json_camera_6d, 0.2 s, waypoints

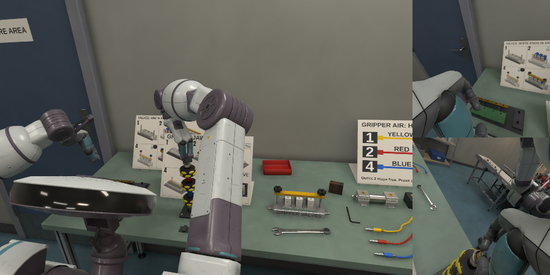R -80 87 1133, 7 91 42, 35 37 -86, 4, tips 23 41 133, 27 74 136, 9 55 85. L -443 79 1161, 38 76 53, 47 34 -82, 15, tips 24 -33 133, 26 -83 136, 9 -54 93. Base. Camera 798, -6 -91 -41
{"right": {"position": [-0.080, 0.087, 1.133], "rotation": [0.935, -0.204, 0.291, 0.349, 0.370, -0.861], "gripper": 0.004, "thumb": [0.023, 0.041, 0.133], "index": [0.027, 0.074, 0.136], "middle": [0.009, 0.055, 0.085]}, "left": {"position": [-0.443, 0.079, 1.161], "rotation": [0.801, -0.553, 0.230, 0.467, 0.336, -0.818], "gripper": 0.015, "thumb": [0.024, -0.033, 0.133], "index": [0.026, -0.083, 0.136], "middle": [0.009, -0.054, 0.093]}, "base": [0.000, 0.000, 0.000]}

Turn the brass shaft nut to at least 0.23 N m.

{"right": {"position": [-0.080, 0.087, 1.131], "rotation": [0.721, -0.329, 0.610, 0.690, 0.258, -0.677], "gripper": 0.008, "thumb": [0.023, 0.037, 0.133], "index": [0.026, 0.079, 0.135], "middle": [0.009, 0.055, 0.086]}, "left": {"position": [-0.444, 0.079, 1.161], "rotation": [0.801, -0.554, 0.230, 0.467, 0.336, -0.818], "gripper": 0.016, "thumb": [0.024, -0.033, 0.133], "index": [0.026, -0.083, 0.136], "middle": [0.009, -0.054, 0.092]}, "base": [0.000, 0.000, 0.000]}
